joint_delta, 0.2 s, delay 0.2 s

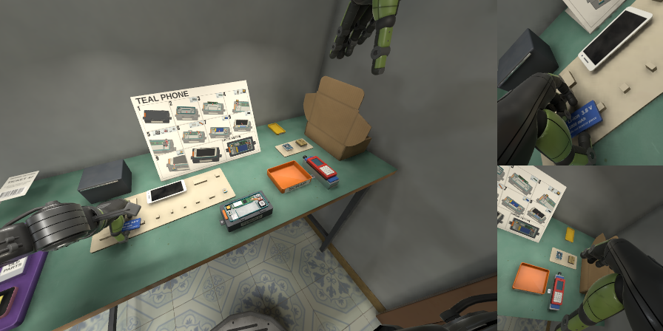R joints -13 134 53 94 -64 83 -142, 421 -254 419, 0 0 -100, 100 0 0, 96, tips 15 -12 123, 21 106 124, 4 106 125, -13 107 122, -28 104 102. L joints 82 75 -96 133 42 -71 78, 416 287 10, 1 1 -100, -99 -17 -1, 26, tips 16 -18 106, 16 -75 108, 6 -44 74, -10 -40 66, -21 -39 60. Torso joints 360. Base. Head -10 42. Camera 103 -13 485, 73 -12 -67, -17 -99 0

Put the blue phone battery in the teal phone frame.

L499500499499498502500493t501495500i501505500m500500500r500500499l500500500 B500500500
